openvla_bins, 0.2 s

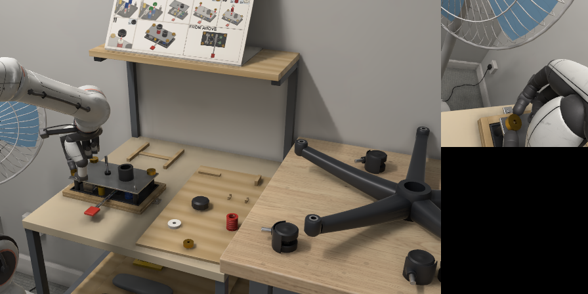R -402 78 1495, -2 88 47, -47 -42 77, 16, tips 24 39 155, 26 90 157, 9 63 98, -14 59 88, -31 58 80. Base. Camera 785, 1 -90 -44

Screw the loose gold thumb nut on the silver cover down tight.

128 128 128 128 128 128 24 120 131 128 136 125 128 128 128 128 128 128 128 128 128 128 128 128 128
